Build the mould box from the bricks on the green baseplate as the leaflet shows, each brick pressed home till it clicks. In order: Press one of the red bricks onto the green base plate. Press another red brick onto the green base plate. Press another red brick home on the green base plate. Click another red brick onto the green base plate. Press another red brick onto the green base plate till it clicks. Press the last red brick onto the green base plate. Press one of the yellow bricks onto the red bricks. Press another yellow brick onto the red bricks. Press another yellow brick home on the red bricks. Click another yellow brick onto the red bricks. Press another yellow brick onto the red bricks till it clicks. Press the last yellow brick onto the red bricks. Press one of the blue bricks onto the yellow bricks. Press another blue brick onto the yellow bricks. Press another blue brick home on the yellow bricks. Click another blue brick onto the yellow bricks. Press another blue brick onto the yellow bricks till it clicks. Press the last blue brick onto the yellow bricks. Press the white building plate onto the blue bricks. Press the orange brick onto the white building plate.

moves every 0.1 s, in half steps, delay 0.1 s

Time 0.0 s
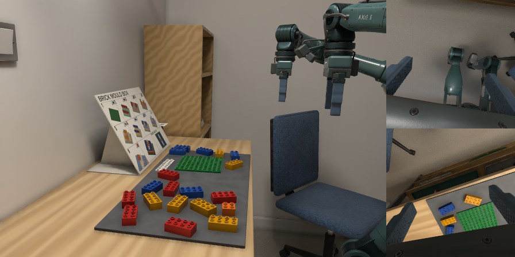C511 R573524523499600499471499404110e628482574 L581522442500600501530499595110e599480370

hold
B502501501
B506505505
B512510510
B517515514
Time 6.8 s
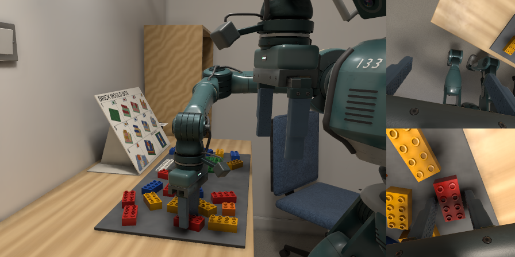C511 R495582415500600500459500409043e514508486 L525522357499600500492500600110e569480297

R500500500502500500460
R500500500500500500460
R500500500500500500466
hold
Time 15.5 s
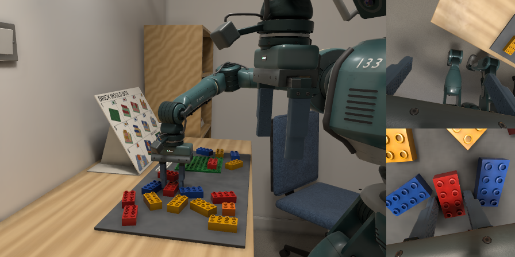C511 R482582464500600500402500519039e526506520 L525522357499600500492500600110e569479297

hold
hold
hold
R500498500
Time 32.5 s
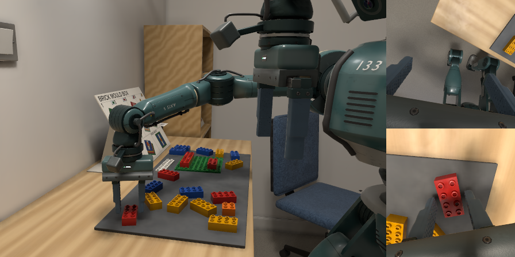C511 R460581422500600500401500488042e514512473 L525522357499600500492499600110e569480298

R500508500
hold
hold
R500498500500500500460
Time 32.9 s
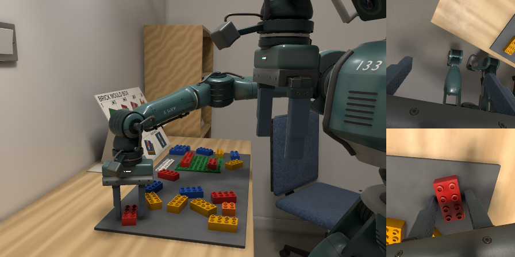C511 R460583422500600500401500488042e514513473 L525522357499600500492499600110e569480298

R500498500500500500460
R498500500500500500462
hold
R500498500
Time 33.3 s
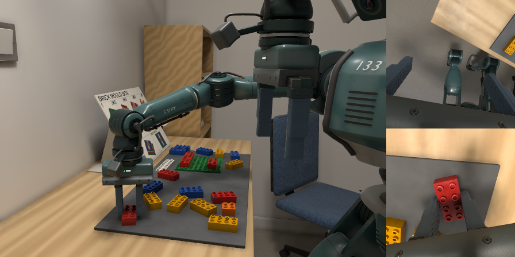C511 R460582422500600500401500489031e514513473 L525522357499600500492499600110e569480298

R500486500
R503472504
R512458524500502500500
R524452546500504500500
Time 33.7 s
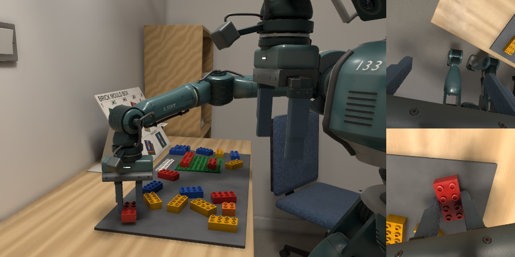C511 R460579423500600500401500488030e514511474 L525522357499600500492499600110e569480298

R536462569500506500500
R543476584500506498500
R546484591500506498500
R549488593500506498500
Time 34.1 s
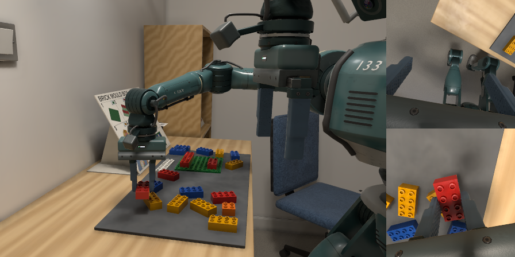C511 R467571437499600500400499492030e515504494 L525522357499600501492499600110e569480298

R549490593502506498500e539482593
R549492593502508498500e546486591
R548494591500508498500e552490586
R547496593500506498500
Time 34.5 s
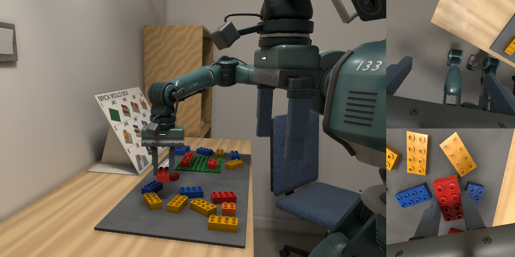C511 R478569457499600500400499497030e524501516 L525522357499600501492499600110e569480298

R547498593502506500500
R548498591502506500500
R548498591500506498500
R546500591500506498500
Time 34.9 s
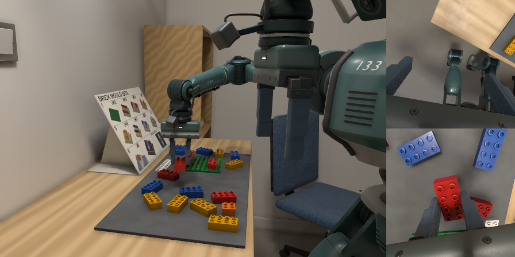C511 R488568478499600500400499502030e538500533 L525522357499600501492499600110e569480298

R549502593500506500500
R548502591500506500500
R546504591502506498500
R546506591502506498500
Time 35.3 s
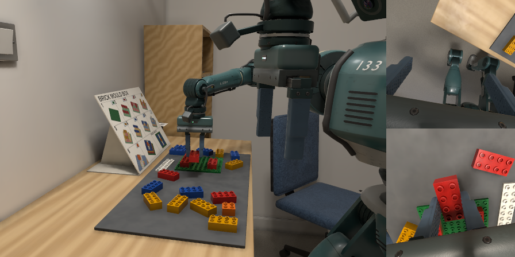C511 R499568499499600499400499507030e556503547 L525522357499600501492499600110e569480298

R548508591500506500500
R546510589500506500500
R545516585500506500500
R540518576502506500500
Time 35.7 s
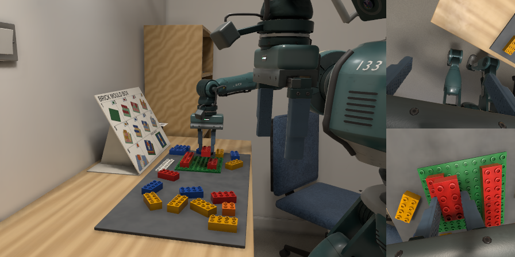C511 R509570519500600499401500511030e576507553 L525522357499600501492499600110e569480298

R530516558
R518512535500502498500
R507508517500502498500
hold
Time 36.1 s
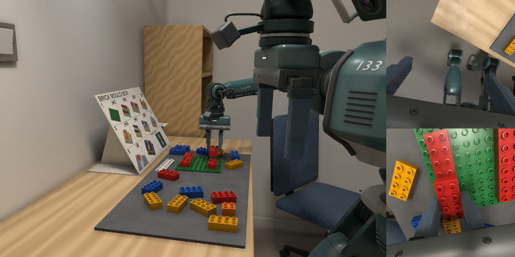C511 R516573532500600500401500514030e587508555 L525522357499600501492499600110e569480298

hold
hold
hold
R500504502498500502500
R501510504
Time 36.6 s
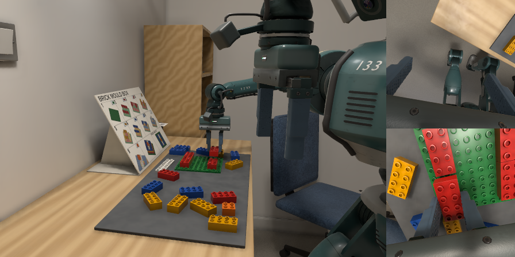C511 R516574533500600500401500515030e587508555 L525522357499600500492499600110e569480298

R500518502498500502500
R500522500
R500520500
R500516498
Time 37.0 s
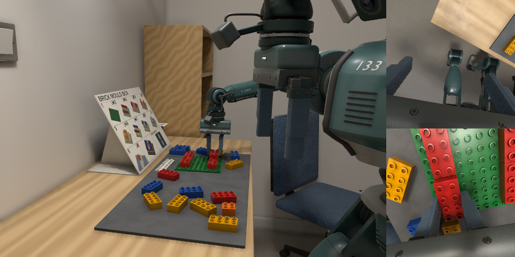C511 R516578533499600499401499515030e588509555 L525522357499600500492499600110e569480298

R500512498
R500512498
R500514500
R500518500
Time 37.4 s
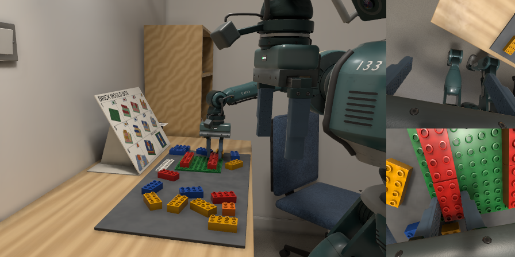C511 R516580533499600499401499515030e587508555 L526522357499600501492499600110e569480298

R500522500
R500526500
R500530500
R500528500
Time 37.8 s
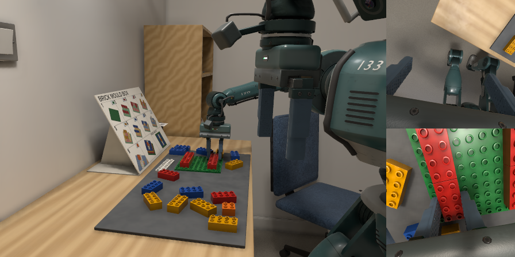C511 R516581533499600500401499515030e586508555 L526522357499600501492499600110e569480298

R500518500
R500506500
R500504500
hold
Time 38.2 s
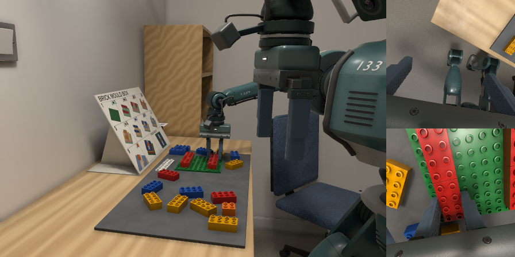C511 R516581533499600500401499515030e586508555 L525522357499600500492499600110e569480297

hold
hold
R500500500500500500500
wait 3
R500500500500500500512
hold
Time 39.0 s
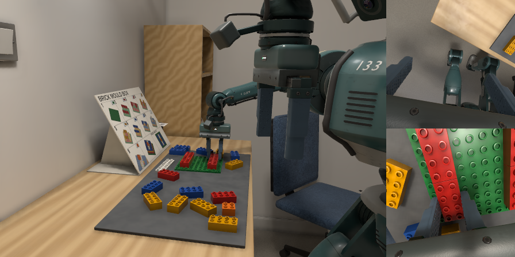C511 R516581533499600500401499515030e586508555 L525522357499600500492499600110e569480298

hold
hold
hold
R500492500
R500478498500500498500
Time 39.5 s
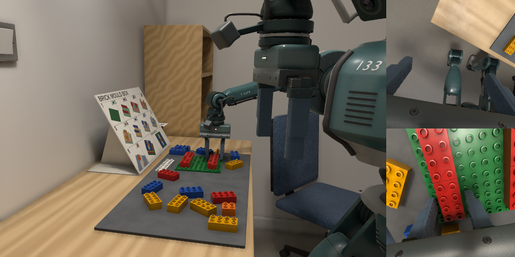C511 R516581533499600500401499515042e586508555 L525522357499600500492499600110e569480298

R500462478502512498500
R501452449502530500500
R500460419500540500500
R500478398500546500500
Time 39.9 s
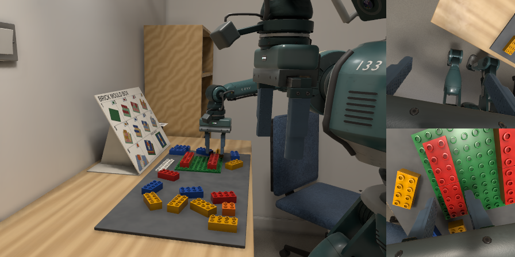C511 R516573527500600500403500526042e586508555 L525522357499600500492500600110e569480298

R501492390500546500500
R501498388500548500500
R501504388500548500500
R500506386500548500500e407490470 Le500500500
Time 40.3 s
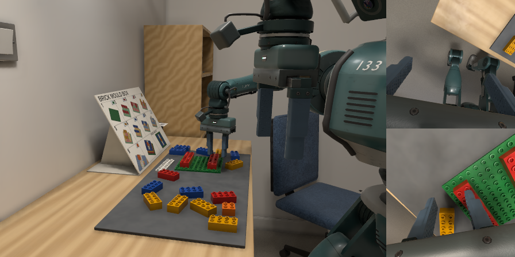C511 R516570503500600500418499558042e573507553 L525522357499600500492500600110e569480298

R500508386500548500500
R501510388500548500500
R501514388498548500500
R499516389498548502500e404502427
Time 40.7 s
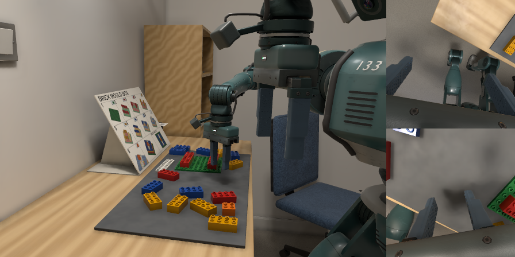C511 R517572478500600501444499583042e551506544 L525522357499600500492500600110e569480298

R500518396500546502500
R502516406500542500500
R500514431498532500500
R501510457498520500500
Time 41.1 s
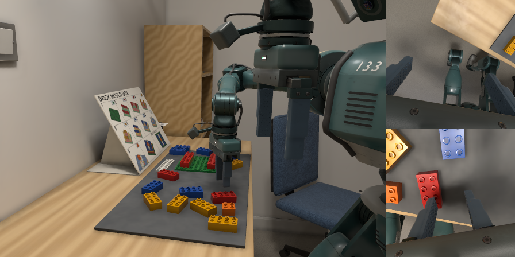C511 R517576455500600501475499597042e531507527 L525522357499600500492500600110e569480298

R500504480498510500500
hold
hold
R500508500500500500500
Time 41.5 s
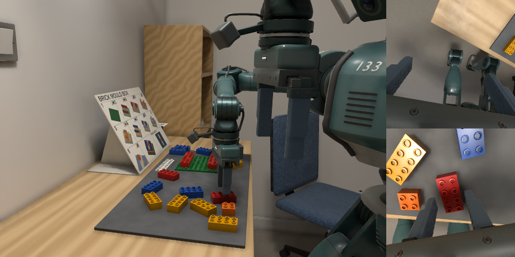C511 R517577449500600500485500599042e528509522 L525522357499600500492500600110e569480298

R500516498
R500522500
R500522500
R500518500500502500500
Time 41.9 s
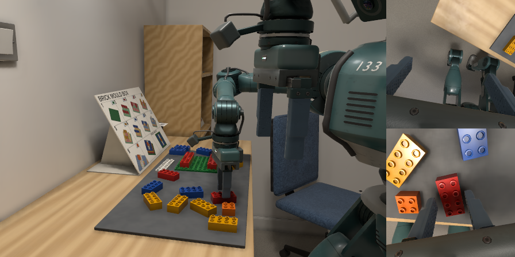C511 R517580449500600500485500599042e527510522 L525522357499600500492499600110e569480298

R500510500
R500504500
hold
R500500500500500500460
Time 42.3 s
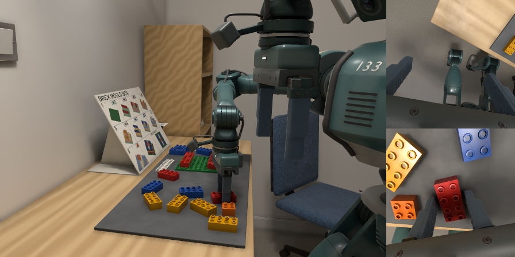C511 R517583449500600500486500599042e527512521 L525522357499600500492499600110e569480298

R500500500500500500460
R500500500500500500462
hold
R500498502
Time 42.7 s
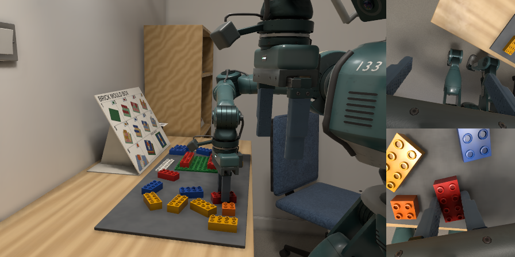C511 R517583449500600500486500599031e527512521 L525522357499600500492499600110e569480298

R498492514
R495484531500502500500
R492478560500506500500e539478548
R489476587500508500500
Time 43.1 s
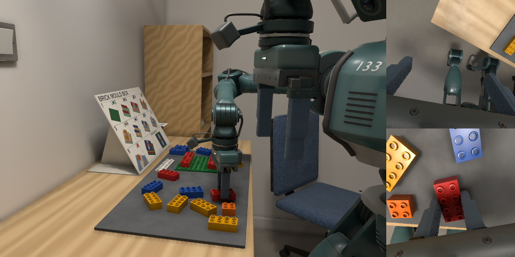C511 R517581452500600500486500599030e529511525 L525522357499600501492499600110e569480298

R487476600500510500500
R486478604500510500500
R486480606502510500500
R486482606502510500500
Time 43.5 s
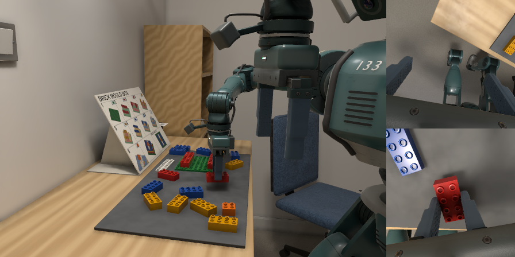C511 R514576473500600499493501600030e546507540 L525522357499600501492499600110e569480298

R486484608502510500500
R486486608500510500500
R484486608500510500500
R486490608502510500500
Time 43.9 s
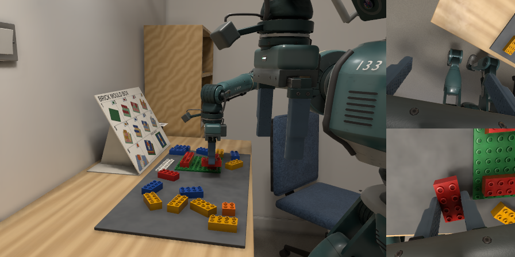C511 R510572497499600500501500600030e564507550 L525522357499600501492499600110e569480298

R486494608502512500500
R486498606500510500500
R486506604500510500500
R486512596502510500500
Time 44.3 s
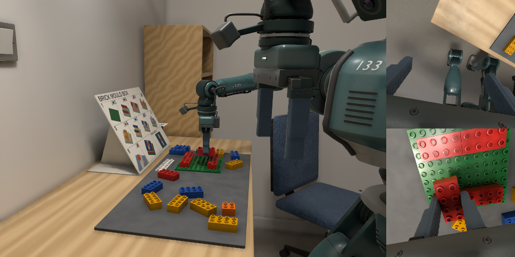C511 R507570522500600499509501600030e575507553 L525522357499600501492499600110e569480298

R490514569502506500500
R493514542500504500500
R497510519
hold
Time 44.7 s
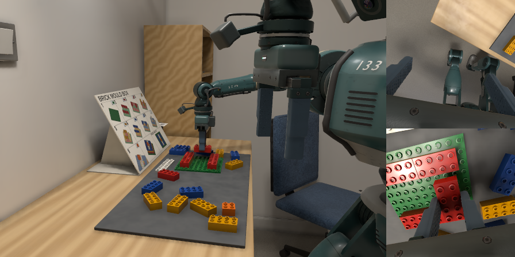C511 R505573538500600499515501599030e577507554 L525522357499600500492499600110e569480298

R500500500
hold
R500500500500500502500
R498506500501500508500
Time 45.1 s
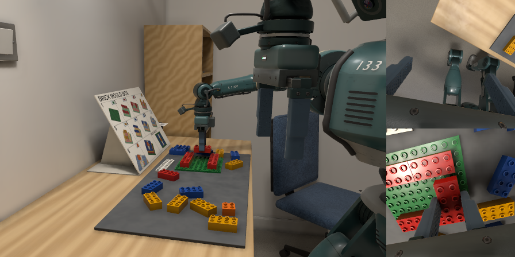C511 R505574538500600500515500599030e578507554 L525522357499600500492499600110e569480298

R498510498502500514500
R500510498502502512500
R500510500
R502508500
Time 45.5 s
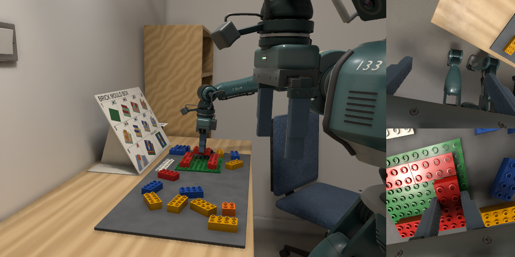C511 R505575538492600501516500599030e581508554 L525522357499600500492499600110e569480298

R504504499500500498500
R502502500499500492500
R500506500498500488500
R498508500499500492500
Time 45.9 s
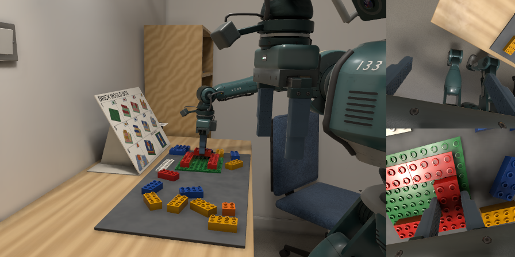C511 R505577538496600500516500599030e580508554 L525522357499600500492499600110e569480298

R498508500499500496500
hold
hold
hold
R500506500
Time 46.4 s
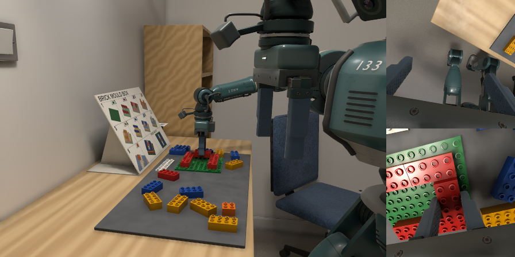C511 R505578538499600500516500599030e577508554 L525522357499600500492499600110e569480298

R500510500
R500512500
R500512500
R500514500
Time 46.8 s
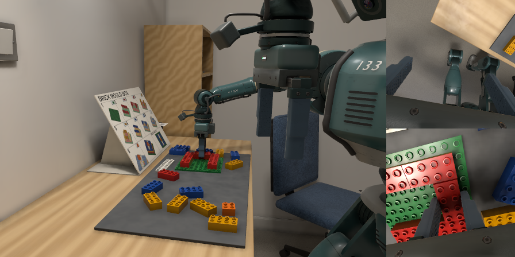C511 R505580538499600500516500599030e577508554 L525522357499600500492499600110e569480298

R500518500
R500524500
R500528500
R500530500
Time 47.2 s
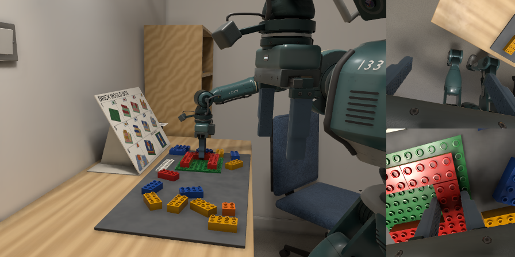C511 R505581538499600500516500599030e576508554 L526522357499600501492499600110e569480298

R500528500
R500516500
R500506500
R500504500
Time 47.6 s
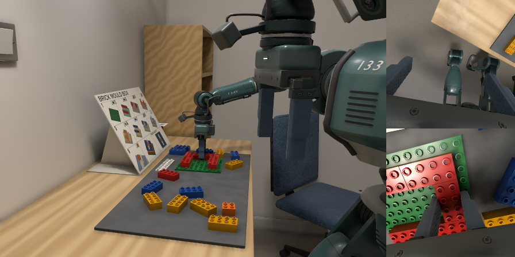C511 R505581538499600500516500599030e576508554 L526522357499600501492499600110e569480297

R500502500
hold
hold
R500502500500500500512
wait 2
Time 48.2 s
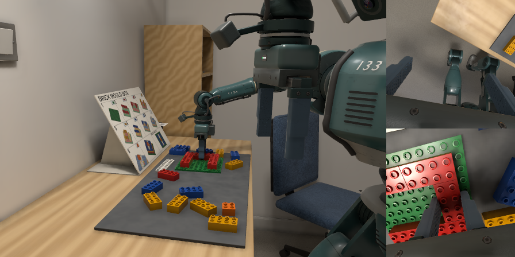C511 R505581538499600500516500599031e577508554 L525522357499600500492499600110e569480298

hold
R500492500
R500480500500500498500
R494464487500504498500
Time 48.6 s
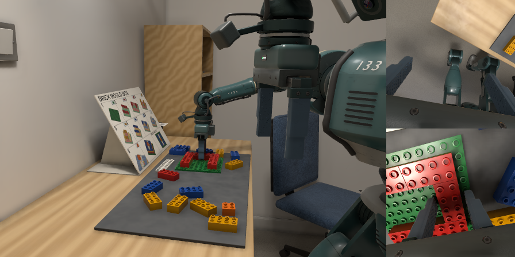C511 R505581538499600500516500599042e577508554 L525522357499600500492499600110e569480298

R479450463500512500500
R463454439500516500500
R452472423500518500500
R448492414500518500500
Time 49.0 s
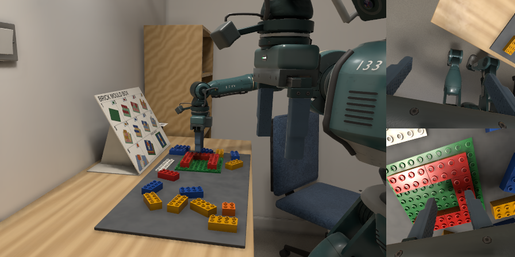C511 R501571531500600500523500597042e572508553 L526522357499600500492500600110e569480298

R448504412500518500500
R446512412500520500500
R446516412500520500500e420500459
R451520415500518500500
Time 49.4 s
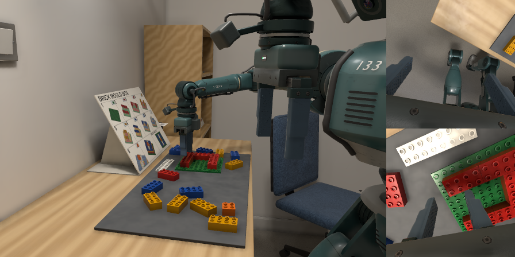C511 R489571511500600500537500593042e555509546 L525522357499600500492500600110e569480298

R451520419500516502500
R460520434500514502500
R474516456500510500500
R486510476
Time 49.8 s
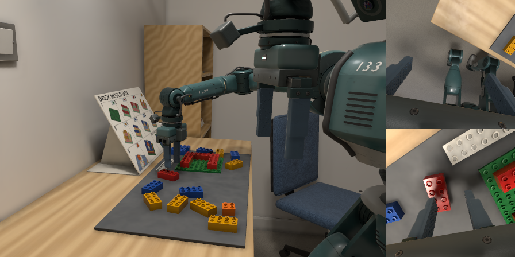C511 R479576494500600500549500587042e540510536 L525522357499600500492499600110e569480298

R494504491
hold
hold
R500508500
